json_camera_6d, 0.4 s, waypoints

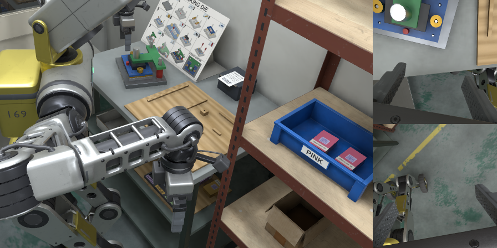R -29 165 839, -10 76 65, 16 65 -74, 110. L -236 -318 1549, -10 75 65, 32 65 -69, 80. Base. Camera 985, 10 -76 -65
{"right": {"position": [-0.029, 0.165, 0.839], "rotation": [0.982, -0.035, 0.186, 0.163, 0.651, -0.741], "gripper": 0.110}, "left": {"position": [-0.236, -0.318, 1.549], "rotation": [0.943, -0.135, 0.306, 0.318, 0.645, -0.695], "gripper": 0.080}, "base": [0.000, 0.000, 0.000]}

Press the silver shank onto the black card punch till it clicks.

{"done": true}
